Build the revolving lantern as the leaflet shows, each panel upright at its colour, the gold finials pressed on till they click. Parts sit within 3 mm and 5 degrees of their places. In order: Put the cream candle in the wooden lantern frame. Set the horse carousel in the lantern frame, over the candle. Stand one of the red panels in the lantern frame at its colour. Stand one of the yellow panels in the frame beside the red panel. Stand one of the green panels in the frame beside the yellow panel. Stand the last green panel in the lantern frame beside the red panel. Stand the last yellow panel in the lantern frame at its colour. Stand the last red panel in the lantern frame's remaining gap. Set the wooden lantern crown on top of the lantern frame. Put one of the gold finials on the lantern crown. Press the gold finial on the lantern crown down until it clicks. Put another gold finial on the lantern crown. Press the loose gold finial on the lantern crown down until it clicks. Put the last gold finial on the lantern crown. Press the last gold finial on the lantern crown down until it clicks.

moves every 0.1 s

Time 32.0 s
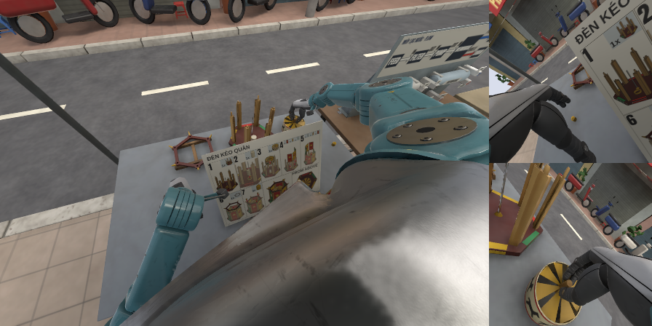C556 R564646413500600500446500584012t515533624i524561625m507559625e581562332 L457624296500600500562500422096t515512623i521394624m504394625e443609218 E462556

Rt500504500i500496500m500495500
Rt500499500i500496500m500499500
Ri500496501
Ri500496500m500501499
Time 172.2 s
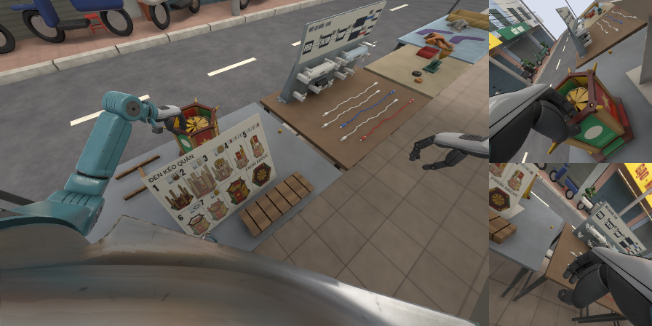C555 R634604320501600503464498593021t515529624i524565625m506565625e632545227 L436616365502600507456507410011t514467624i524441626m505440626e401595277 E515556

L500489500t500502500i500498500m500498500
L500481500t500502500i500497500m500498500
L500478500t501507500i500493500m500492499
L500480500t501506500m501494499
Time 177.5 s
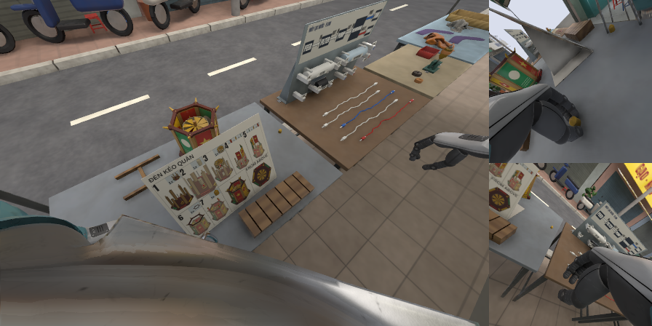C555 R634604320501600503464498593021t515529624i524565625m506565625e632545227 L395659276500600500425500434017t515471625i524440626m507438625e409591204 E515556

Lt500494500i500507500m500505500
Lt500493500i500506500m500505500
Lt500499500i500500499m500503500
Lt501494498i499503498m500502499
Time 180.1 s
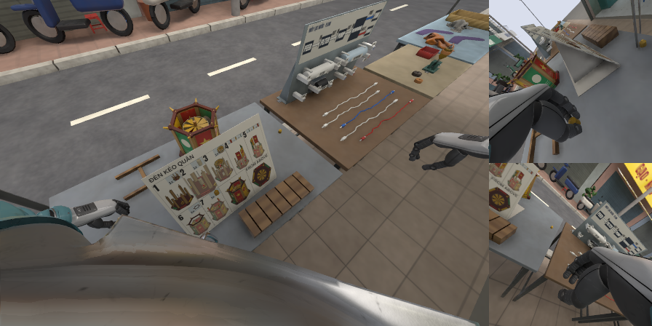C555 R634604320501600503464498593021t515529624i524565625m506565625e632546228 L399635286499600500436499423009t515467624i524445625m506441626e406589204 E515556

L512460536501485500500
L512459536500485500500e486510528
L512460536500486499500
L512460537500486499500
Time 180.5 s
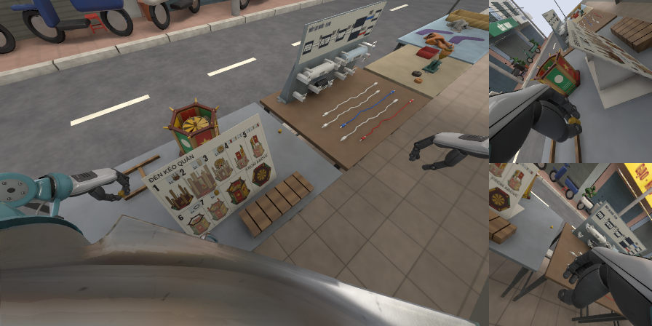C555 R634604320501600503464498593021t515529624i524565625m506565625e632546227 L404618302499600500453500412009t515467624i524445625m506441626e400593216 E515556

L512461537500485500500
L513464539500484500500
L514469542501484500500
L515477546501484500500
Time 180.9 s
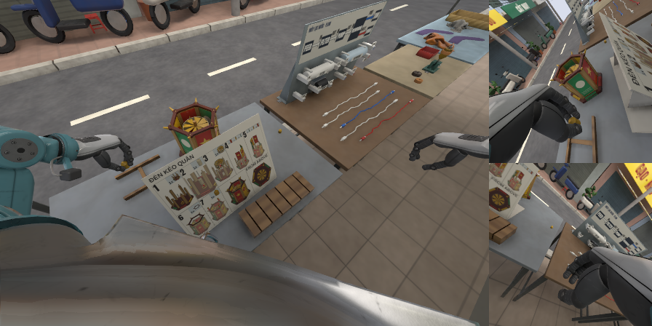C555 R634604320501600503464498593021t515529624i524565625m506565625e632546227 L409604317499600500472499404009t515467624i524445625m506441626e389592238 E515556

L517486549500484499500
L517496551500484499500e496492556
L517504552501484499500e504495552
L517510551501485500500t500490497m500507497e511498548
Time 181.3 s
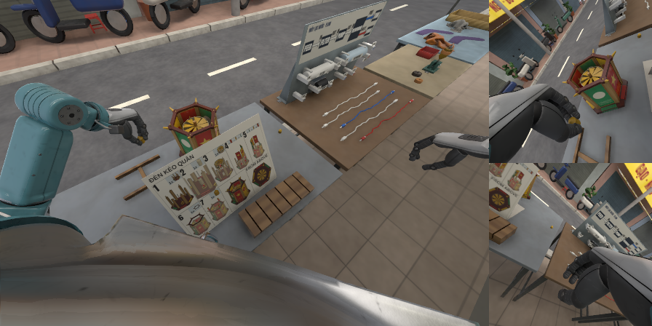C555 R634604320502600503464498593021t515529624i524565625m506565625e632545227 L417599341499600499498499400009t515467624i524445625m506441626e386588262 E515556

L517513551501486500500
L518514551501486499500
L518514549501486499500
L515512540501489500500
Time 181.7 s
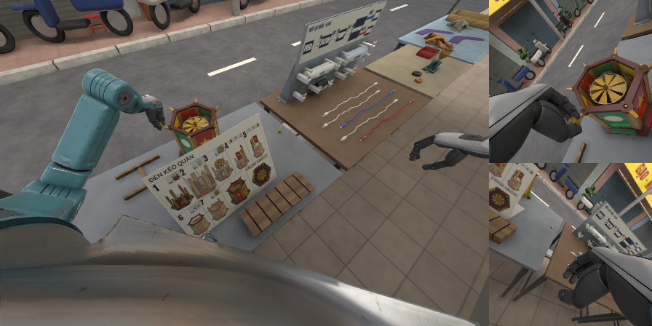C555 R634604320502600503464498593021t515529624i524565625m506565625e632545227 L423604362499600500520500402009t515467624i524445625m507441626e396588282 E515556

L512510528500493500500
L507506515500496499500
hold
hold
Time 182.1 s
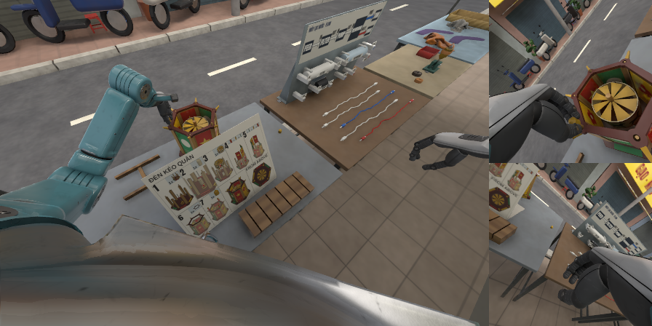C555 R634604320501600503464498593021t515529624i524565625m506565625e632545227 L426607370499600499527500404009t515467624i524445625m507441626e402589288 E515556

hold
hold
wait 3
L499504500
L498507501
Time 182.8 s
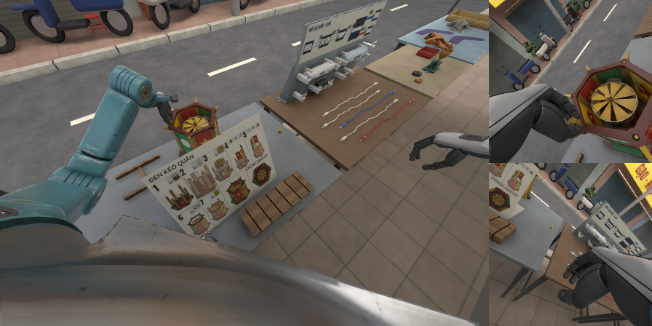C555 R634604320501600503464498593021t515529624i524565625m506565625e632545227 L426607370500600500527500404009t515467624i524445625m507441626e402589288 E515556

L498508501
L500508500501501500500
L500509500
L500509500
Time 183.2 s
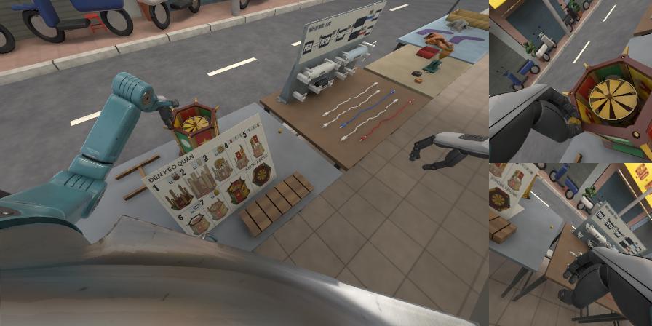C555 R634604320501600503464498593021t515529624i524565625m506565625e632545227 L426611370500600500526501404009t515467624i524445625m507441626e402590286 E515556

hold
hold
L500501500
hold
hold
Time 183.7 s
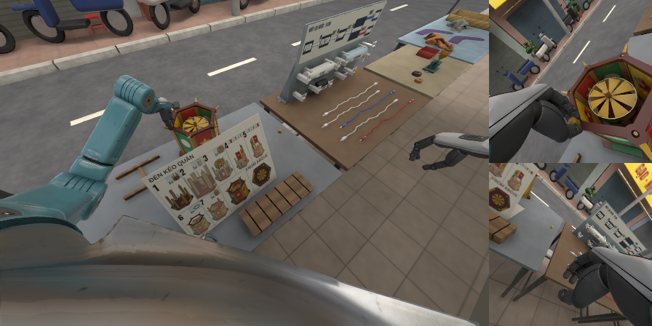C555 R634604320501600503464498593021t515529624i524565625m506565625e632545227 L426612370500600500526501404009t515467624i524445625m507441625e402591285 E515556

L500500500t500495499i499502500m500504499
Lt500501500i500501500m500501500
L500499500i500499500m500499500
L500499500t500501500i500498500m500498500
L500495500t500501500i500497500m500497500
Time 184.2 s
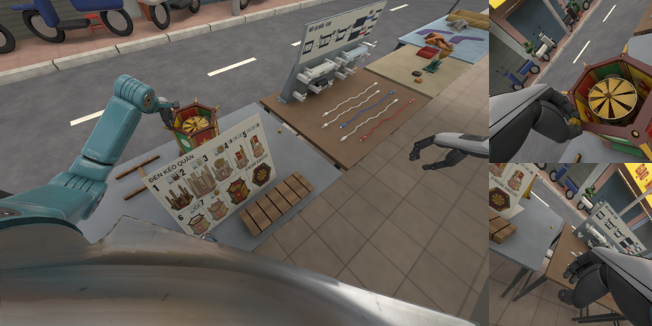C555 R634604320501600503464498593021t515529624i524565625m506565625e632545227 L426612370500600500526500404012t515469625i525444625m507440626e402590285 E515556

L500491499500499499500t500502500i500497500m500497500
L499490499t500503499i500497499m500497499
L499491499t500501500i500495500
Lm500499500
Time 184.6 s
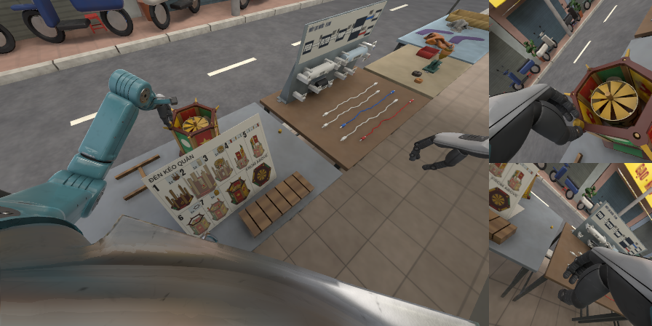C555 R634604320501600503464498593021t515529624i524565625m506565625e632545227 L426608370500600500527500404018t515471624i525440625m507437625e402589286 E515556

hold
Li499498500
Lt500499500i499499500
Lt500496500i499503500m499503500
Lt500494500i500505500m499506500
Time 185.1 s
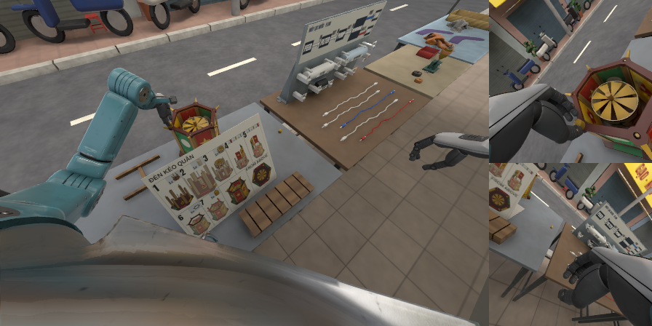C555 R634604320501600503464498593021t515529624i524565625m506565625e632545227 L425608370500600500527500404016t515469625i524438625m506437626e401589287 E515556

Lt500494500i500505500
Lt500494500i500505500m500506500
Lt501494498i500503499m500503498
Lt502481493i498510497m500509496
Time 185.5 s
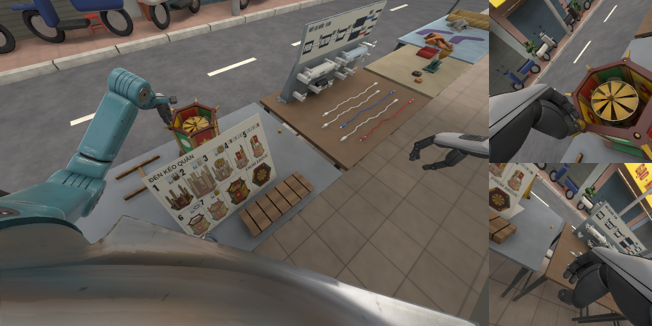C555 R634604320501600503464498593021t515529624i524565625m506565625e632545227 L425608370500600500527500404002t515461624i524444625m506444625e401589287 E515556

Lt501496499i500502499m500503499
L500502500t500498500i500501500m500502500
L500506500
L500509500499500500500t500498499i500502500m500501500
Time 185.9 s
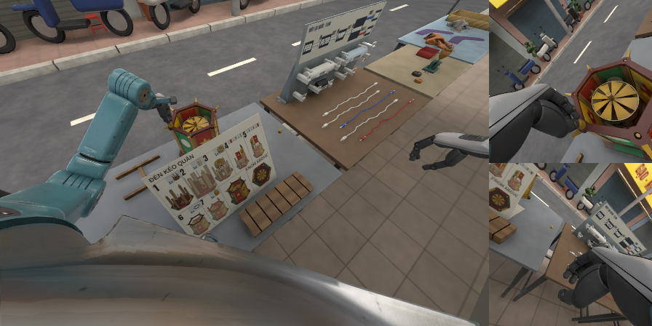C555 R634604320501600503464498593021t515529624i524565625m506565625e632546228 L425608370500600501527501404000t516457623i523446625m506447624e401589287 E515556

L500511500t500496499
L501513500t500499500i500501500m500500501
L501514500
L501516500
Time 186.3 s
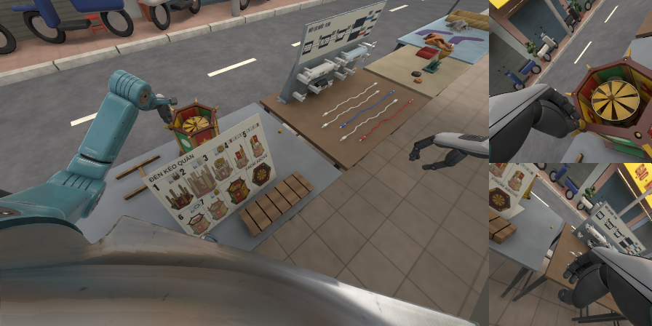C555 R634604320501600503464497593021t515529624i524565625m506565625e632546228 L425609371500600501527501404000t516457623i524446625m506448623e401590287 E515556

L501517500m500499501
hold
L501516500
L501512500
L501508500
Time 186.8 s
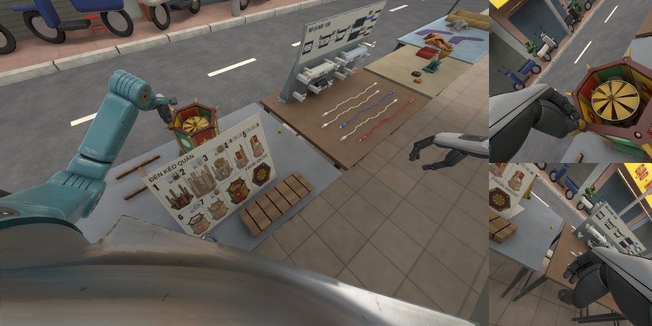C555 R634604320501600503464497593021t515529624i524565625m506565625e632546228 L425608371500600501527501404000t516457623i524446625m506448623e401590287 E515556

L501504500
L501500500
L501500500t500499500
hold
Lt500501500
hold
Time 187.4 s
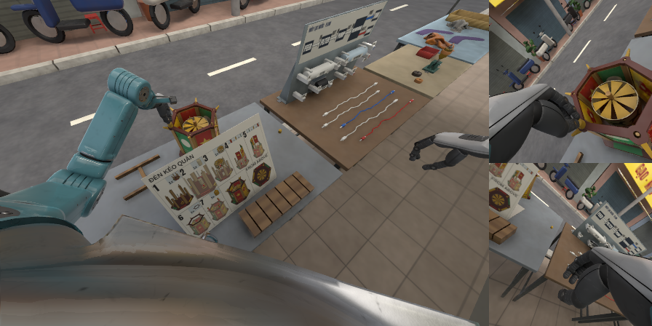C555 R634604320501600503464498593021t515529624i524565625m506565625e632545227 L425608370500600500527500404000t515458623i524446625m506447624e402589287 E515556

Lt500502500i500499500m500499500
Lt500504501i500497500m501497501
L501502500t500509501i500493500m501492501
Lt500511501i500492500m501490501
L501503501i500493501m500489502
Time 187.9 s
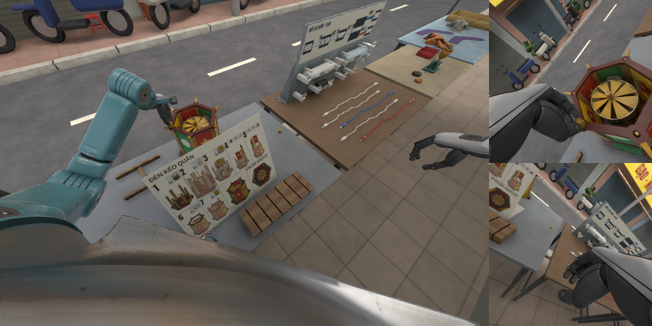C555 R634604320501600503464498593021t515529624i524565625m506565625e632545227 L426608370500600500527500404011t515466624i524439625m507440624e402589287 E515556

L500505501m500491502
L499507500m500497501
L500508499
L500508500m500501500
